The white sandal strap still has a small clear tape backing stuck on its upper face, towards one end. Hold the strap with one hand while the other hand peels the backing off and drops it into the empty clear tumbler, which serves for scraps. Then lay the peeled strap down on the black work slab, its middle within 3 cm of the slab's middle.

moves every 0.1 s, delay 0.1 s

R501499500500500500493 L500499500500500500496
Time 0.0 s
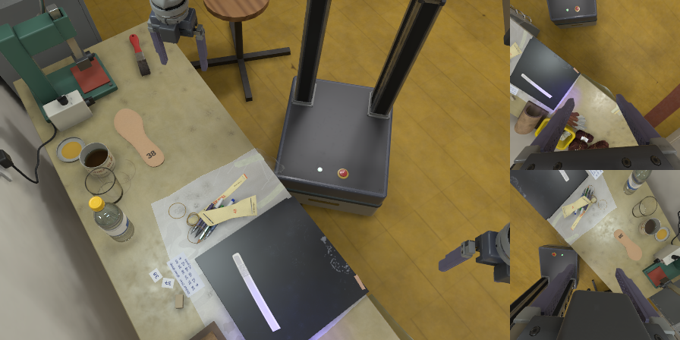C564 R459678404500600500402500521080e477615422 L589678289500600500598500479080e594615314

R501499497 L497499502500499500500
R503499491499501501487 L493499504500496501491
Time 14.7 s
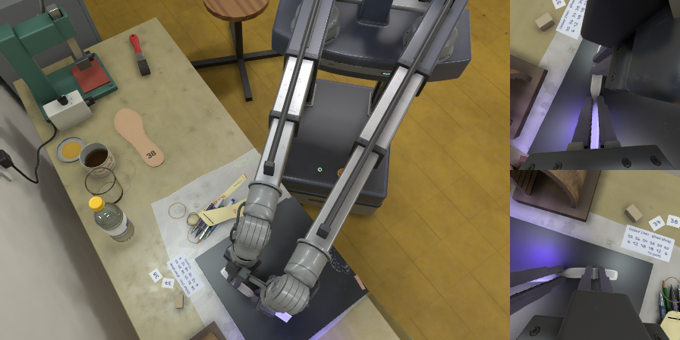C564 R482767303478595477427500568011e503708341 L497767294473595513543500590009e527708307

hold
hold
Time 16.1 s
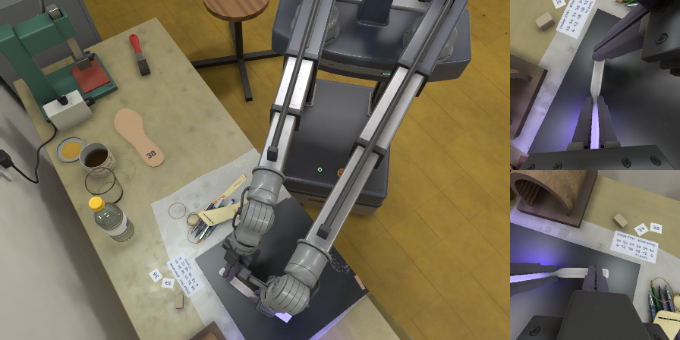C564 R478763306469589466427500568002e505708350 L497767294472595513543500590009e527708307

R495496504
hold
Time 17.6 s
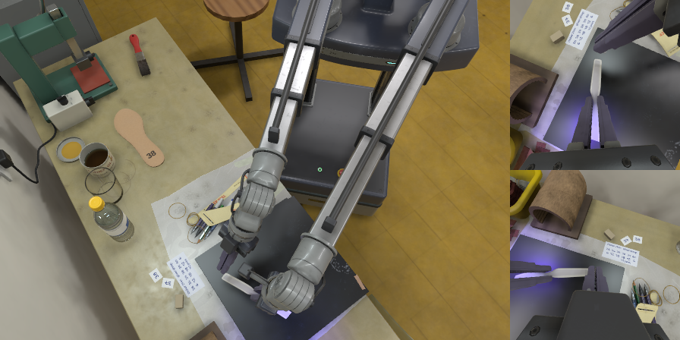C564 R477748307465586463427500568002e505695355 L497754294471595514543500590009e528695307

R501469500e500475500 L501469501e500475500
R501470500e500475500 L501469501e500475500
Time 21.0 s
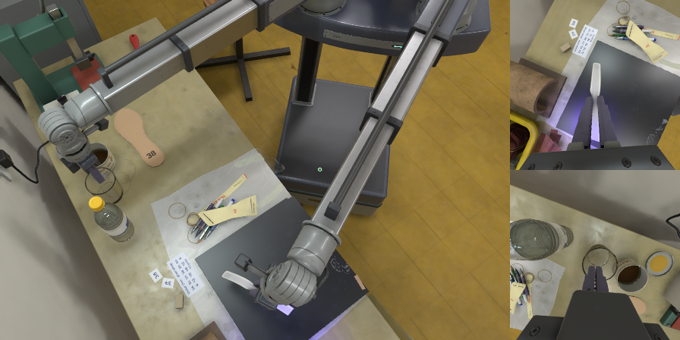C564 R395742365500600499427500568002e416679382 L497739294473595513543500590009e527679307

hold
hold
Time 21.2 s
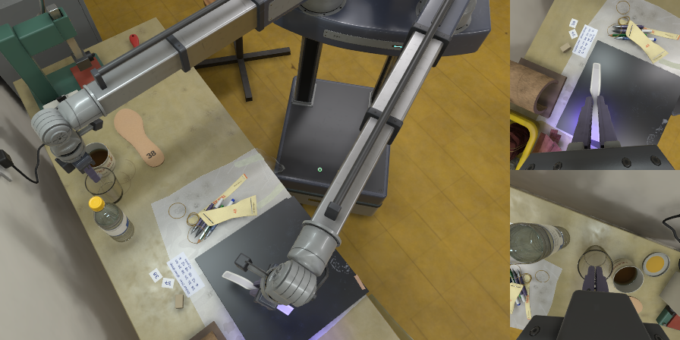C564 R394742366501600500427500568002e413679381 L497739294473595513543500590009e527679307

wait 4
R502498499
hold
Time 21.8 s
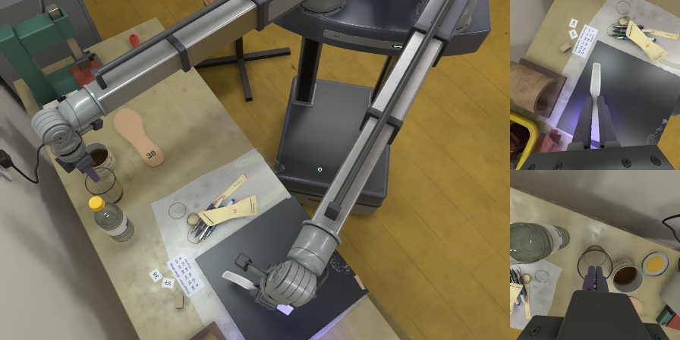C564 R394742366500600500427500568002e413679381 L497738294473595513543500590009e527679307

hold
hold
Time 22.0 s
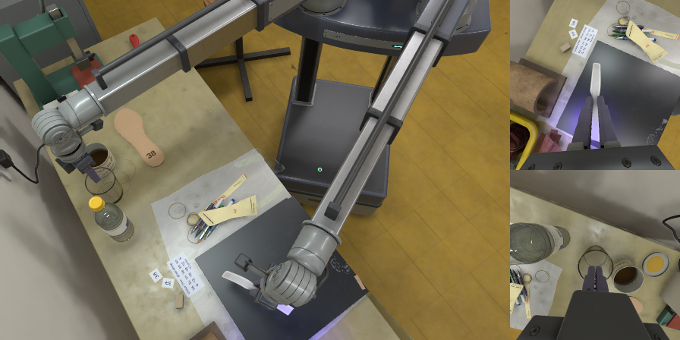C564 R394742365500600500427500568002e413679381 L497738294473595513543500590009e527679307

R501498501500500500526
hold
hold
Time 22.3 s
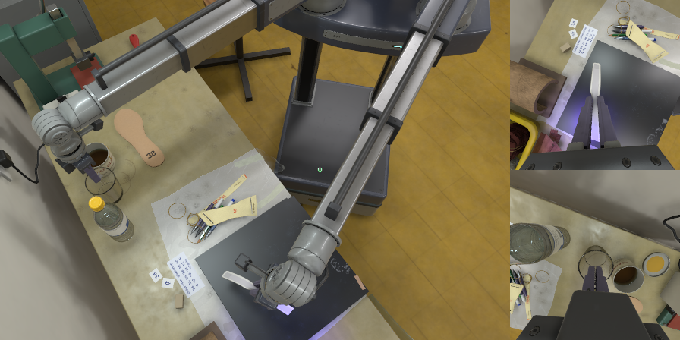C564 R394742365500600500427500568002e413679381 L497738294473595513543500590009e527679307

hold
hold
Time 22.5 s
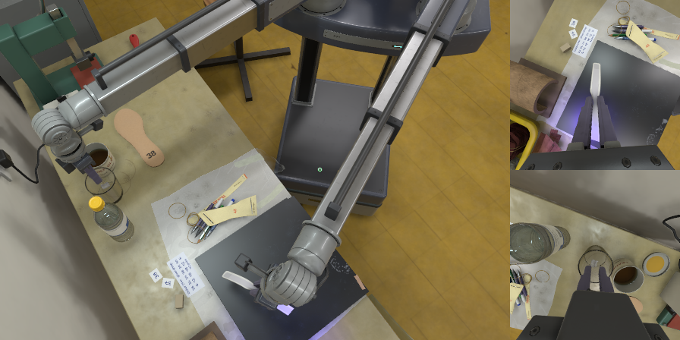C564 R394742365500600500427500568019e413679381 L497738294473595513543500590009e527679307

hold
hold
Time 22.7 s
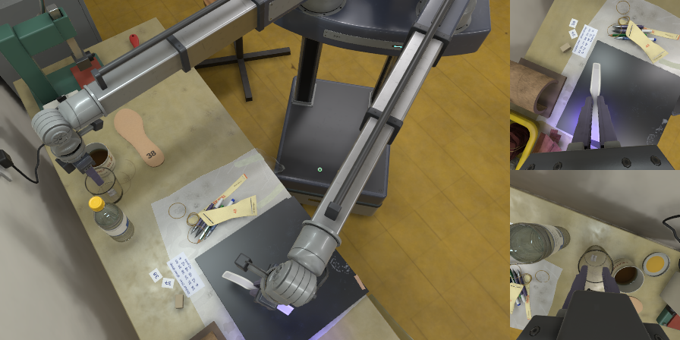C564 R394742365500600500427500568028e413679381 L497738294473595513543500590009e527679307

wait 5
R509498499499500499500 L502498502
R519498497498500498500 L504498503
R536497494496500495500 L508498506
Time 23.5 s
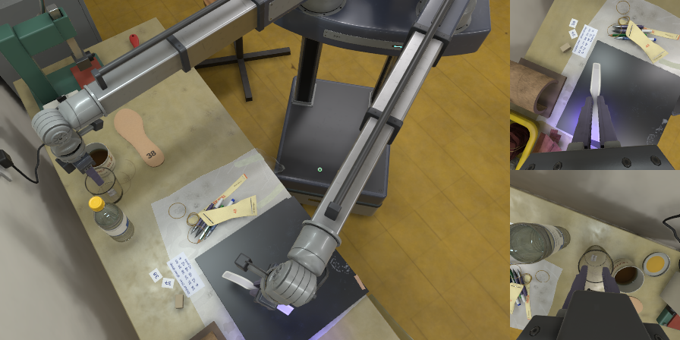C564 R394742365501600500427501568028e414679381 L497739294473595513543500590009e527679307

R549497490495500492500 L512498508500500501500
R557496486494500491500 L514498510
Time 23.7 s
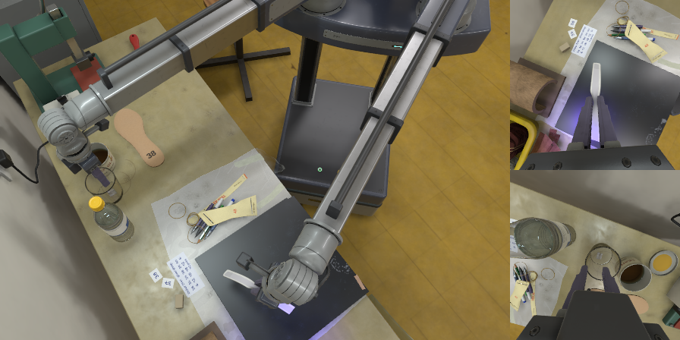C564 R400741364503600498427504568028e417679382 L498738295473595513543500590009e528679308

R557495483494500491500 L514498509
R556494480494500490500 L513498509501500501500
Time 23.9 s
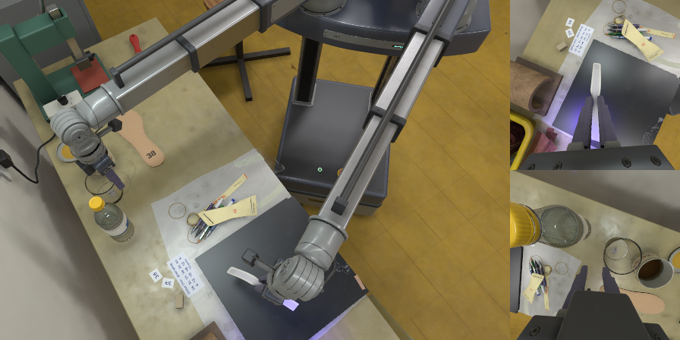C564 R411741361510599494427511568028e424679382 L500738296472595513543500590009e531679310

R554493477494500490500 L513498509
R552492474494500490500 L513498509
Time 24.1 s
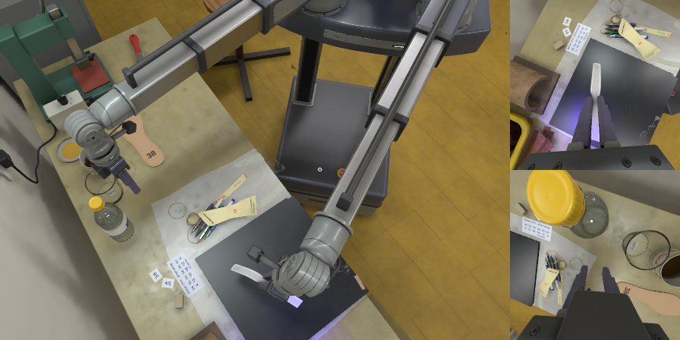C564 R422740357516598490428518567028e430679381 L503738298472595513543500590009e533679311

R551491471493500490500 L513498509500500501500
R550490468493500490500 L513498509
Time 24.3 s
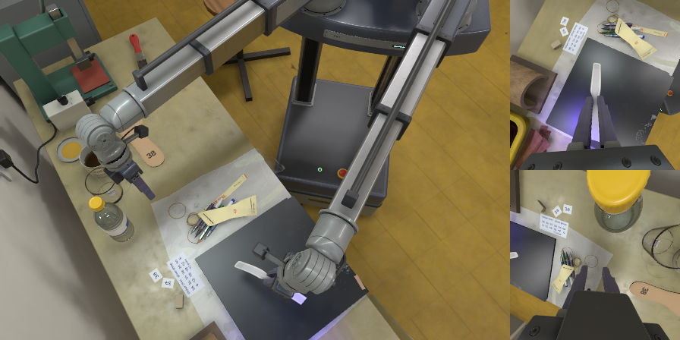C564 R432739352522597486430526566028e436679379 L505738300471595514543500590009e536679313

R547490467494500490500 L512498509500500501500
R545489464494500490500 L512498510
